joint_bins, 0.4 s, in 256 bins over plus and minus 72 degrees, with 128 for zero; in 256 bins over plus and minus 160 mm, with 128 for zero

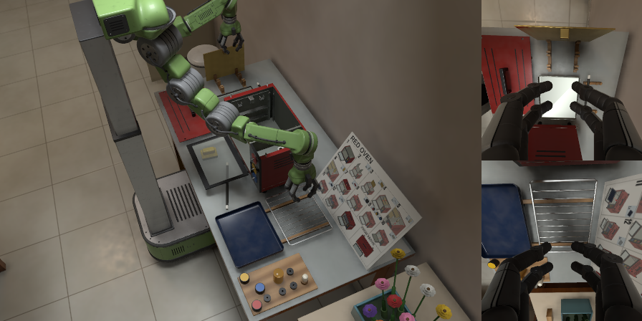R joints 51 26 18 59 135 121 87, 407 -631 176, 0 -10 -99, 100 0 0, 30, tips 18 -23 147, 18 23 147, -18 23 146, -18 -23 147. L joints -3 -29 87 54 119 145 -56, 457 192 262, 0 6 -100, 100 1 0, 29, tips 19 22 147, 18 -22 146, -18 -23 147, -18 22 147. Torso joints 827. Base. Camera -78 -1389 1442, 21 60 -77, 93 -38 -5

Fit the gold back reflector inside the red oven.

128 128 127 128 129 127 129 61 128 128 128 128 128 128 128 128 128 128 128 128 148 133 119 126 139 113 119 58 128 128 128 128 128 128 128 128 128 128 128 128 130 128 128 128
